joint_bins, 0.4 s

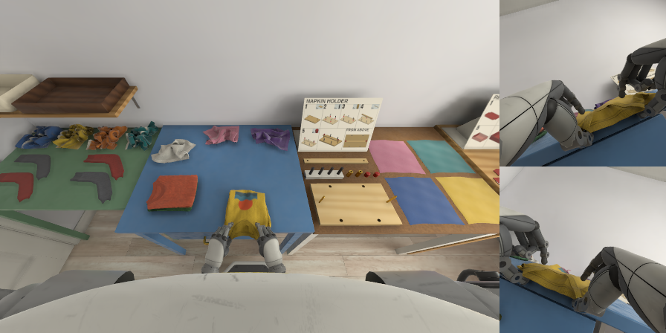R joints 2 30 -85 85 -102 -73 140, 319 -32 797, 76 35 -54, 58 1 82, 23, tips 14 23 134, 16 78 135, 7 47 79, -11 43 71. L joints -35 15 -43 104 32 33 -28, 319 78 797, 77 -34 -54, -58 0 -82, 25, tips 14 -22 134, 16 -78 135, 7 -47 79, -11 -43 71. Torso joints 840. Base. Head 0 54. Camera 123 0 1529, 59 0 -81, 0 -100 0

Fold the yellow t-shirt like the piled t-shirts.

127 128 128 128 127 127 128 42 128 130 128 128 127 129 128 128 128 128 128 128 128 129 127 127 128 130 128 38 129 123 128 128 133 127 128 128 128 128 128 127 128 128 128 128 128 128
